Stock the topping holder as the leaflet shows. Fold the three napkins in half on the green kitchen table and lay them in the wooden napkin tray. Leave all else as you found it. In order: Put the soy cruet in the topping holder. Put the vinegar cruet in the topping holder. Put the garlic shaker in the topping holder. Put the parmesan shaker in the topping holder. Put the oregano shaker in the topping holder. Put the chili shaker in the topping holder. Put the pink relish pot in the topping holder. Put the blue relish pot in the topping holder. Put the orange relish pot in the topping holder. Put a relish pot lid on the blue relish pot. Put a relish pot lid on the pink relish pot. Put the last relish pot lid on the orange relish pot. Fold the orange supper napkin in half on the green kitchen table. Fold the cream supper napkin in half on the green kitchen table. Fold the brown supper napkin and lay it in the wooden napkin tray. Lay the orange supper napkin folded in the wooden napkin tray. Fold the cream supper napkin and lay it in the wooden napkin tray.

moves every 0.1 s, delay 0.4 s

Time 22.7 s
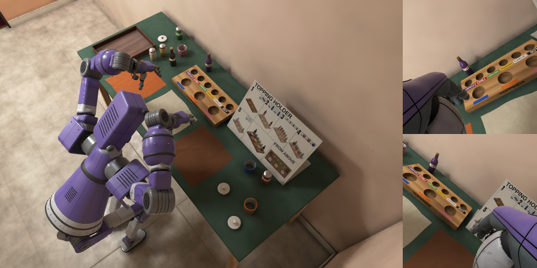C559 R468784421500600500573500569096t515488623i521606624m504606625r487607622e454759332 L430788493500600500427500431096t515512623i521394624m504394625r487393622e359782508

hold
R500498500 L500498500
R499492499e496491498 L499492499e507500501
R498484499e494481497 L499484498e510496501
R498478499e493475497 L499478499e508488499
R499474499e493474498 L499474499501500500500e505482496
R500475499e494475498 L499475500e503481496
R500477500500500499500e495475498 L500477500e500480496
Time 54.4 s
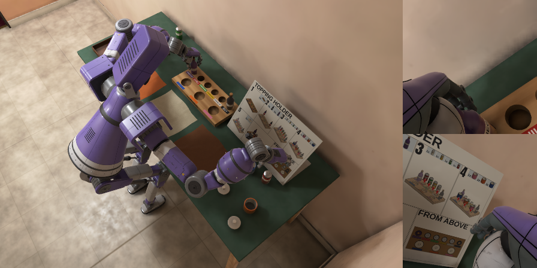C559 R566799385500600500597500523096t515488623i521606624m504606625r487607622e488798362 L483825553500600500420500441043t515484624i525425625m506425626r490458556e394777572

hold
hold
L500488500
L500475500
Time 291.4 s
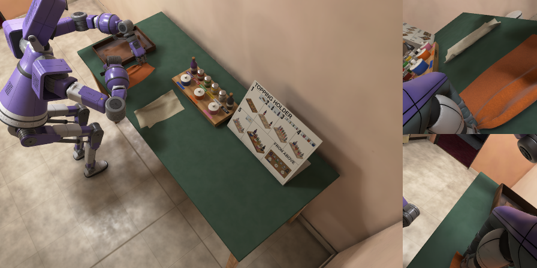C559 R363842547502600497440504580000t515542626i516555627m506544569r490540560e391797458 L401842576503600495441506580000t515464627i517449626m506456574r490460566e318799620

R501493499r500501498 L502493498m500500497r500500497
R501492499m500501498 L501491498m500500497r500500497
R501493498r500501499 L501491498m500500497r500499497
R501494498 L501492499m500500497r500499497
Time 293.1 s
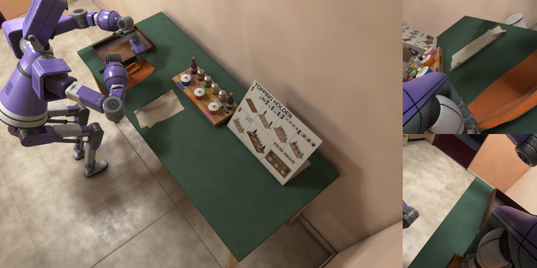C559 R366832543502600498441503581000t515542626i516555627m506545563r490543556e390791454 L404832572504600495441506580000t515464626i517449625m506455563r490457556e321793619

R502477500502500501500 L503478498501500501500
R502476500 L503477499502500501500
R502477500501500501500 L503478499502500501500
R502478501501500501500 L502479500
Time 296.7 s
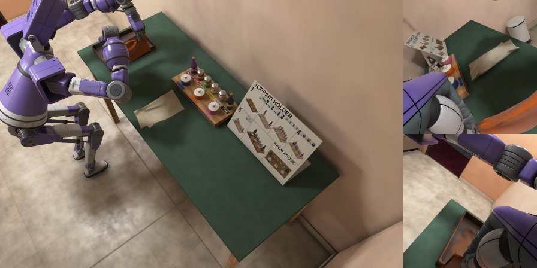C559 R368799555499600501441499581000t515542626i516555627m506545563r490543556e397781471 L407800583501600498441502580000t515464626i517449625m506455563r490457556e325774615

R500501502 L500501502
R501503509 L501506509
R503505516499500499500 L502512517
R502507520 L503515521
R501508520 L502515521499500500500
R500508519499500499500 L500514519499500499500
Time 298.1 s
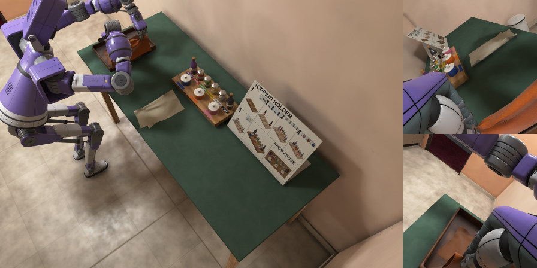C559 R368805570501600498441502580000t515542626i516555627m506545563r490543556e399783487 L407812598503600496441505580000t515464626i517449625m506455563r490457556e323781619

R489512516498500498500 L491512513496500497500
R488513517498500498500 L490511514496500497500
R487514518498500498500 L490510514497500497500e486508510
R486514519498500498500 L489511514496500497500e486508510
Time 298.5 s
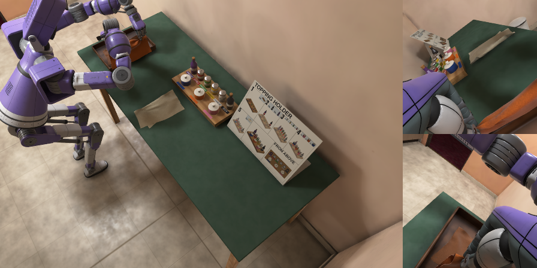C559 R364810577503600496441505580000t515542626i516555627m506545563r490543556e399784495 L403818604506599492441510580000t515464626i517449625m506455563r490457556e318786624

R487515519497500498500 L489510514496500497500
R488515517498500498500 L490510514496500498500
R489514515498501498500 L491508513496500498500
R489514514498500498500 L491508512496500497500
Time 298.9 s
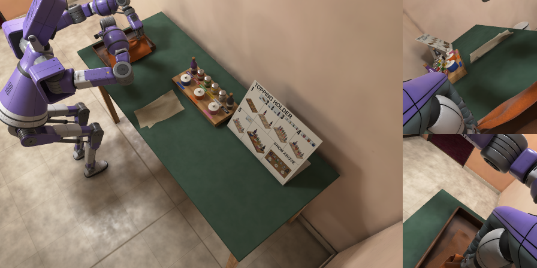C559 R359815584506600492441510580000t515542626i516555627m506545563r490543556e398785504 L400822609510599487442517579000t515464626i517449625m506455563r490457556e312792628

R490514514 L491508511496500497500
R491514513499500498500e494501515 L492508511496500497500
R491515512498500498500 L492509511496500497500
R491514511 L493509510496500497500
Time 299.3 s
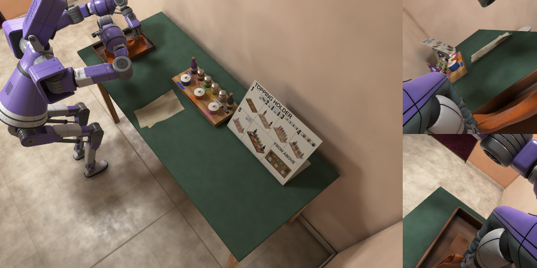C559 R354821591509599489441514580000t515542626i516555627m506545563r490543556e395786513 L396826615514597481442524578000t515464626i517449625m506455563r490457556e307795631

R492514510499500499500 L494509509497500498500
R493512509 L495508507498500498500
R494511508 L495507506498500498500
R495509507 L495506506
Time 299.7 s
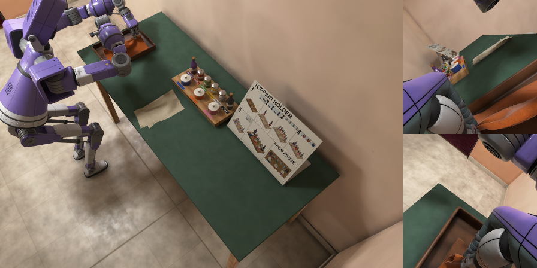C559 R350827597512598486442518579000t515542626i516555627m506545563r490543556e393787521 L392830619519595475444531576000t515464626i517449625m506455563r490457556e303799632

R495509507 L496506505498500499500
R496507506 L497504505
R496506505 L497504504
R498504503
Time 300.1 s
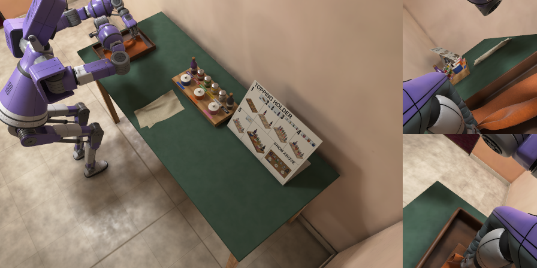C559 R347833601512598485442520579000t515542626i516555627m506545563r490543556e390790526 L390833623522593471445536575000t515464626i517449625m506455563r490457556e300803633

hold
hold
hold
Rt501512496i503485495m500500501r500500501 L500500500t501485495i501510496m500500501r500500501
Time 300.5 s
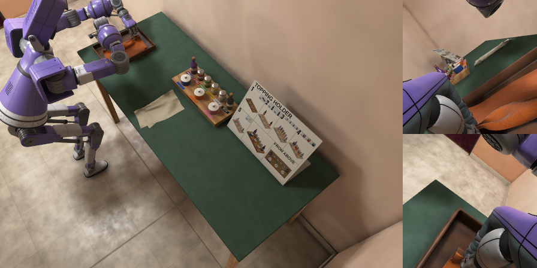C559 R345836603512598485442520579000t515542626i516555627m506545563r490543556e388791528 L388835624523593470445538574000t515464626i517449625m506455563r490457556e299804633

Rt501502498i501495498m500499505r500498504 Lt501496497i500499499m500501505r500502504
Rt500491499i499505499m500501507r500497507 Lt501507498i499487500m500499507r500503507
Rt500488499i499509499m500499509r500499506 Lt500511499i498483500m500501509r500501506
Rt500487499i499511499m500499507r500499506 Lt500512500i499484500r500501506
Rt500493500i499507500 Lt500507500i499492500m500501504r500500504
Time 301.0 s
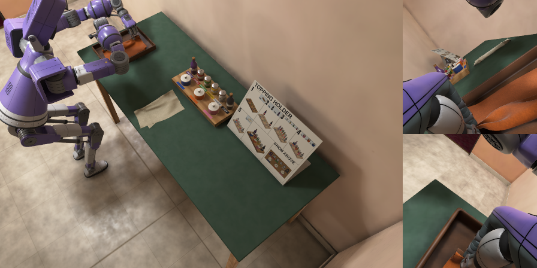C559 R345836603512598485442520579000t515542626i517555627m506545563r490543556e388791528 L388835625523593470445538574000t515464626i517449625m506455563r490457556e299804633

Ri499502500 Lt500502500i500498500
hold
hold
hold
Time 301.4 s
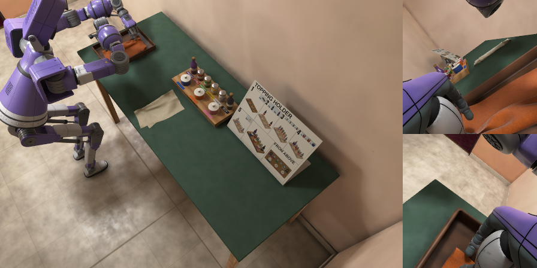C559 R345836603512598485442520579009t515530624i516564625m506543574r490540565e388791528 L388835625523593470445538574015t515474625i515432625m506457573r490460564e299804633

R500498500501500501500 L499500499505500504500
R500496500503500503500 L499500499511500508500
R500495499503500504500 L499500500513500510500
R500495499503500503500 L498501501513500510500
R500493499504501503500 L496501504513500509500e504483503
R500492499504501503500 L495501506512500508500
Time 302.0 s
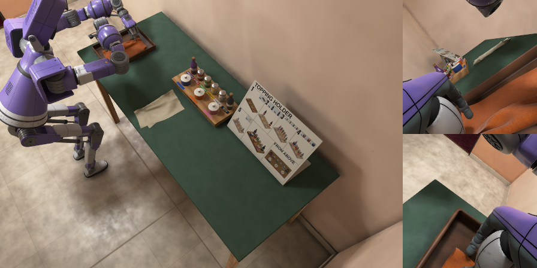C559 R345835604511598486442518579011t515528625i515565625m506543574r490540566e389792527 L388835624519595474444532576016t515475625i515431625m506457574r490460566e300802633

R500492499504500503500 L493501509510500507500
R500492499504499503500 L493502510507500506500
R500491499503500503500 L492501511504500504500
R500491499502500502500 L492500511
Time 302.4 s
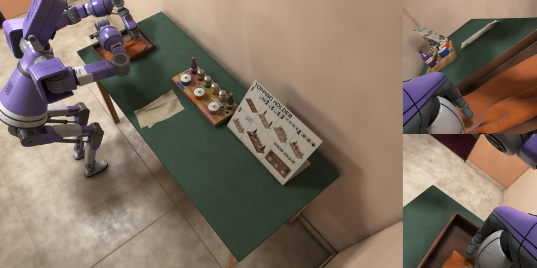C559 R345833603507599490441512580011t515528625i515565625m506543574r490540566e390792524 L387836626507599491441512580016t515475625i515431625m506457574r490460566e301797634

R500491498502500501500 L492497510
R500490498502500501500 L494496508
R500490497502500502500e503494496 L496493504499500499500
R499490497502500502500 L498489500498500499500
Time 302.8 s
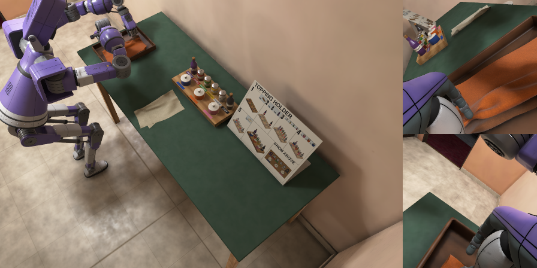C559 R345829603503600496441505581011t515528625i515565625m506543574r490540566e391793521 L383836631499600502441498580016t515475625i515431625m506457574r490460566e301793635

R499490496 L498485498498500499500
R499491495501500501500 L498482496498500498500
R498492494 L498483495499500499500
R496492494 L499484494
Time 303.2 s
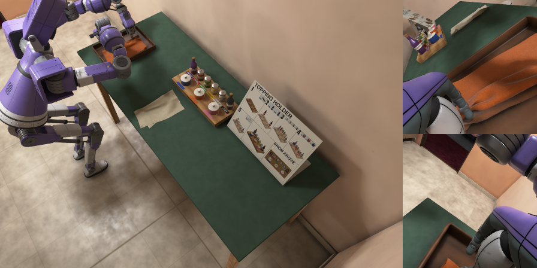C559 R345826602501600499441502581011t515528625i515565625m506543574r490540566e392792520 L381835633499600501441498580016t515475625i515431625m506457574r490460566e300793635

R495492494 L501483492
R495494493 L502483490
R494494491 L503483487
R495495491 L504484487
